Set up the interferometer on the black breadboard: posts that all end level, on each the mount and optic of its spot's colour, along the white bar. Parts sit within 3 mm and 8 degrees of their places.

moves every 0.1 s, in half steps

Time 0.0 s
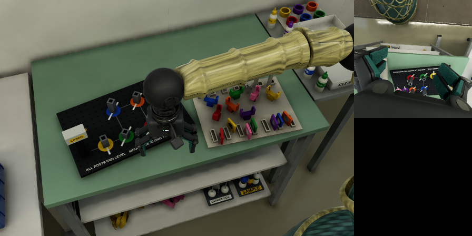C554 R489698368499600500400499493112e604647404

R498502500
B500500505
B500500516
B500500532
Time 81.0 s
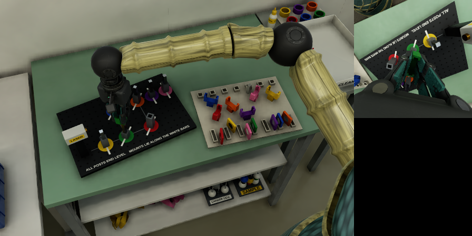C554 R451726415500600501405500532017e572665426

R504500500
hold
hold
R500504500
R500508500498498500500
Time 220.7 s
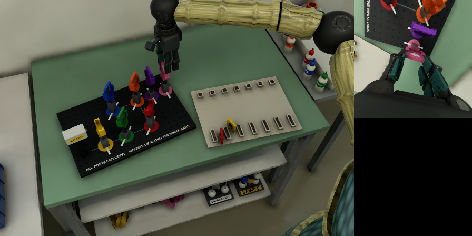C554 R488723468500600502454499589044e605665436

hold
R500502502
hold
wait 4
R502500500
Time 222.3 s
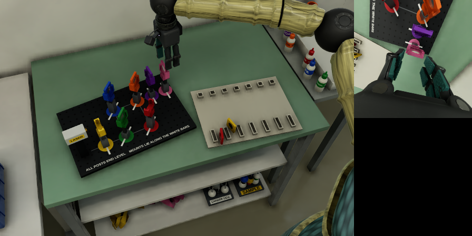C554 R488716467500600502454499589050e605662435

R532490479500498498504
R556500464500498500500
R576504450498496502500
R585510439
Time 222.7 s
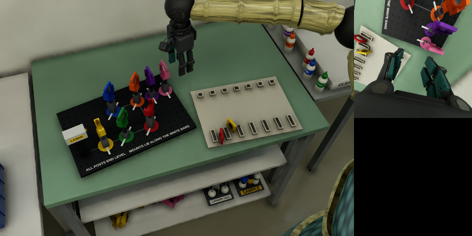C554 R501715458500600502452498588054e617660436

R587518437498496500500
R585534437
R583548440498496500500
R579558442498496500500
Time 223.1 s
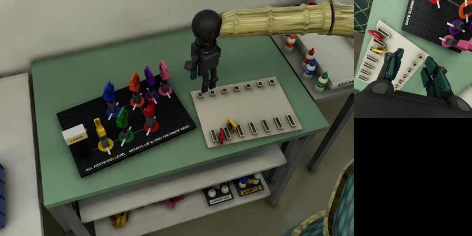C554 R519723445500600502449498586054e638660436

R576562444e576528500
R574564445498496500500
R574564445496496500500
R574560445496496500500
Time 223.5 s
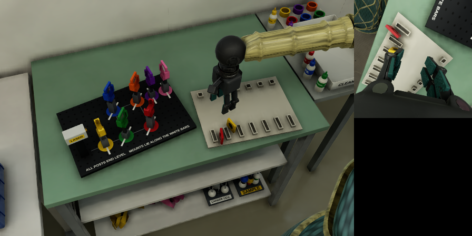C554 R536736433499600502447498585054e654666435

R568554449
R550542463
R533528477498498498500
R515514490
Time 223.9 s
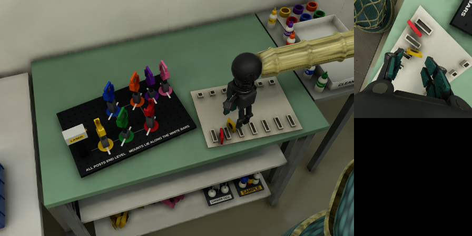C554 R546743425500600501446499584054e665670433

R502506498
R498504502500500500500
hold
hold
R500510502
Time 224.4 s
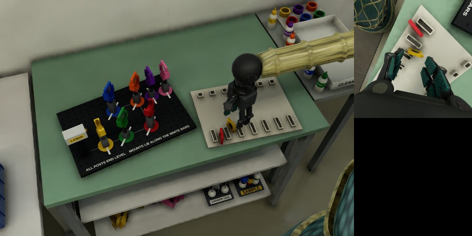C554 R546743425500600501446499584054e665670433

R500518502
R500522502
R500522502
R498522500
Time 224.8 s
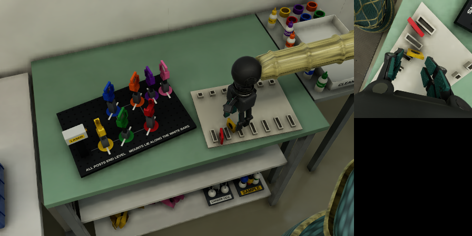C554 R546747425500600501446499584054e665671434

R498520500e500510504
R500514502e502514504
R500510502e502506502
R500506502
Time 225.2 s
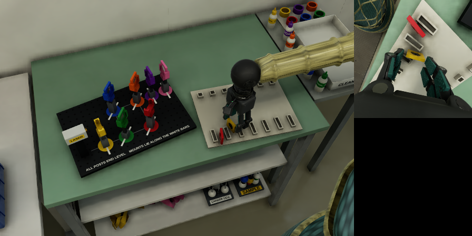C554 R546749425500600501446499584054e665673435

hold
R500502502500500500483
hold
hold
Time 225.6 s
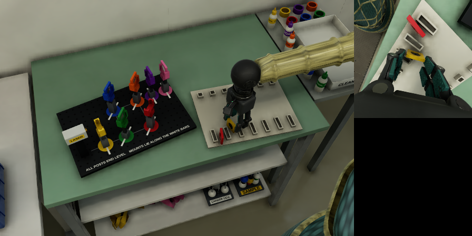C554 R546749425500600501446499584040e665673435

hold
hold
R500504500500500500496
hold
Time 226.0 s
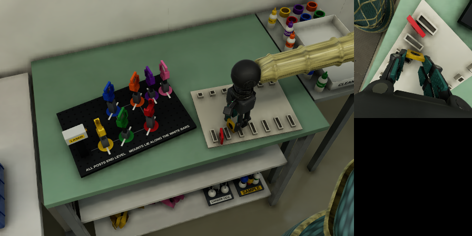C554 R546749425500600501446499584040e665673435

hold
hold
R498492502
R498480502
R494458501
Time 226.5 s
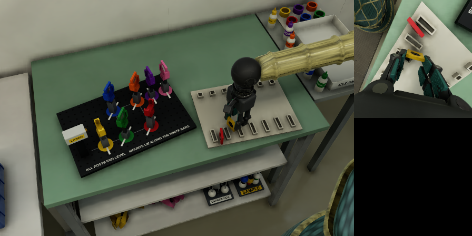C554 R546746425500600501446499584040e665672434

R486442499
R464432494500502500500
R440432494
R420436492500502500500e423458504
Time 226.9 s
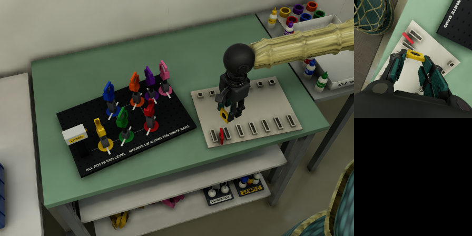C554 R536731424500600501447499585040e658664433

R411440489500502500500e413462505
R407440488500502500500e407462502
R407442488500504500500
R405444488
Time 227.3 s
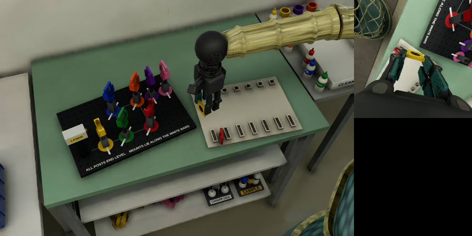C554 R519719421500600501448499586040e639656434

R405446488500502502500
R401454488500502502500
R397466487500504500500
R391484485
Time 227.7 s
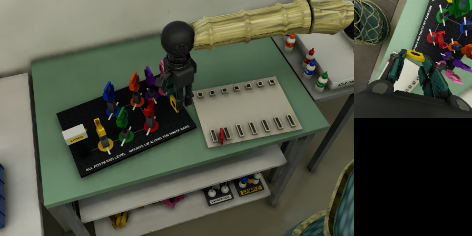C554 R494708417501600500451500587040e617649431

R389498484500502502500
R391504485500502502500
R393502487500504502500
R393502487
